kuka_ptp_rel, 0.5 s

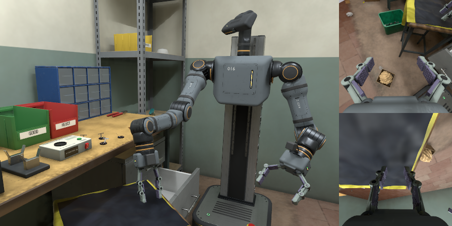R joints 46 3 48 18 -83 -56, 677 -183 636, 20 27 -94, -80 60 0, 45. L joints 0 19 108 44 -63 157, 565 194 682, 64 -43 -64, -48 -87 10, 106. Torso joints 521. Camera 1300 172 1058, -89 -41 -19, -42 91 1

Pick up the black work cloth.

R: PTP_REL {A1 -1.10, A2 0.43, A3 -0.12, A4 1.12, A5 1.24, A6 -0.64}
